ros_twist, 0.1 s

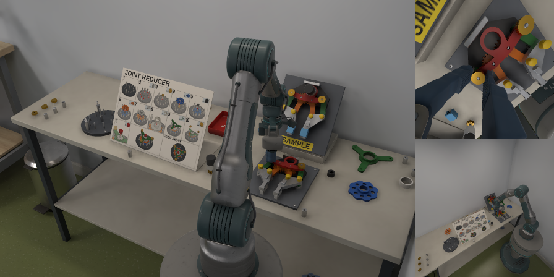R 476 164 910, -8 -7 -99, -81 -58 10, 26. Base. Camera -572 -524 1911, 59 56 -59, 66 -75 -5

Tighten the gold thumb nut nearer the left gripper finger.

twist: {linear: {x: -0.005, y: 0.021, z: -0.001}, angular: {x: -0.04, y: 0.01, z: -2.06}}
gripper: {position: 0.000}
cmd_vel: {linear: {x: 0.000, y: 0.000}, angular: {z: 0.00}}
